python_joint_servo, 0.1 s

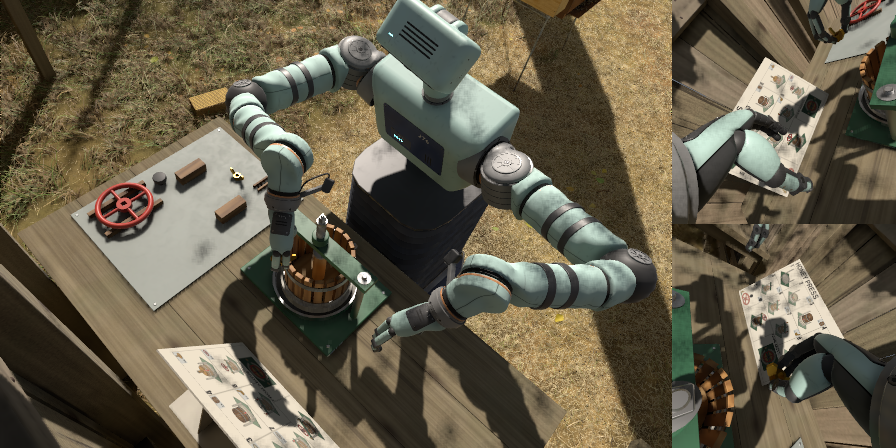R joints 105 34 -52 87 98 -97 63, 586 58 232, 0 -1 -100, 77 64 0, 10, tips 12 28 103, 19 51 105, 3 52 105. L joints 95 99 -57 109 124 -77 34, 543 316 258, -1 0 -100, -91 42 1, 66, tips 13 0 105, 17 -79 106, 4 -79 105. Torso joints 122. Base. Camera 871 415 1042, -43 -36 -83, -73 68 8
right.servo_j([1.825, 0.587, -0.913, 1.523, 1.719, -1.688, 1.106])
right.gripper.move(0.010)
right.move_thumb(0.012, 0.028, 0.103)
right.move_index(0.019, 0.051, 0.105)
right.move_middle(0.003, 0.052, 0.105)
left.servo_j([1.665, 1.729, -1.003, 1.895, 2.165, -1.349, 0.594])
left.gripper.move(0.066)
left.move_thumb(0.013, 0.000, 0.105)
left.move_index(0.017, -0.079, 0.106)
left.move_middle(0.004, -0.079, 0.105)
torso.move(0.122)
base.move(0.000, 0.000, 0.000)

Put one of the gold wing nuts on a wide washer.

right.servo_j([1.862, 0.493, -0.914, 1.510, 1.722, -1.706, 1.129])
right.gripper.move(0.000)
right.move_thumb(0.016, 0.049, 0.095)
right.move_index(0.016, 0.036, 0.099)
right.move_middle(0.004, 0.043, 0.101)
left.servo_j([1.662, 1.728, -1.005, 1.896, 2.162, -1.345, 0.592])
left.move_index(0.018, -0.079, 0.105)
torso.move(0.123)
